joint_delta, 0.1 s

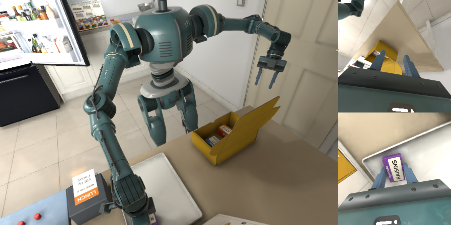R joints 65 41 -69 41 75 -79 -79, 571 -443 881, 1 1 -100, -97 22 0, 44. L joints 30 78 -32 116 100 -69 -31, 405 289 1029, 18 -49 -85, 87 48 -9, 51. Torso joints 474. Base. Camera 836 -453 1513, -69 36 -63, 52 85 -8

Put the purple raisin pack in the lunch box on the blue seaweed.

R506514494531504490522496 L498500499500499502499500 T501 B500500500
